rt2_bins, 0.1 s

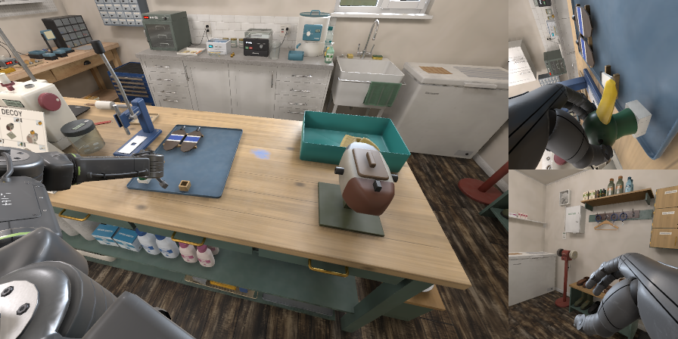R 487 -412 1079, 79 7 -61, 45 -75 48, 34, tips 12 16 104, 20 62 105, 5 62 105, -8 33 55, -18 32 50. L 434 675 964, -28 76 -58, -94 -35 0, 34, tips 13 -16 104, 20 -62 105, 6 -62 105, -8 -34 49, -18 -33 44. Base. Head 27 42. Camera 127 39 1473, 66 33 -68, 45 -89 0

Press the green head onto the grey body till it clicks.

0 128 128 128 128 128 128 149 128 128 128 128 128 128 128 128 128 128 128 128 128 128 128 134 112 138 124 127 117 197 128 127 127 128 128 128 128 128 128 128 128 128 128 128 128 128 128 128 128 128
